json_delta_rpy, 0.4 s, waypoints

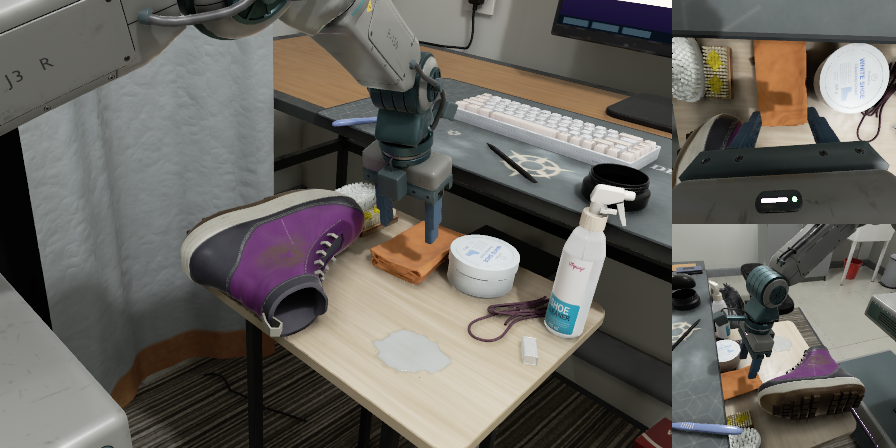R 34 698 632, -3 25 -97, 99 12 0, 64. Camera 480 76 1040, -60 64 -48, 71 71 5

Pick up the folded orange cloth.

{"arm": {"position": {"x": -0.5, "y": 8.6, "z": -31.9}, "rotation": {"roll": 0.1, "pitch": 0.0, "yaw": 0.0}}}
